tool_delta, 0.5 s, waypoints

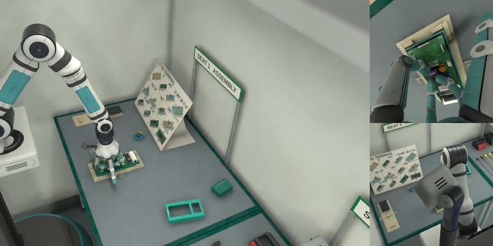R -258 1149 1048, 4 100 -2, 79 -2 61, 18, tips 0 -17 133, 113 -36 129, 10 14 133, -10 13 132, -110 -36 132. Base. Camera 1182, 5 64 77, 100 -7 0

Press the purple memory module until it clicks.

R500500503500500500491t500505500i500500500m498496500r503497500l498499498 B500500500
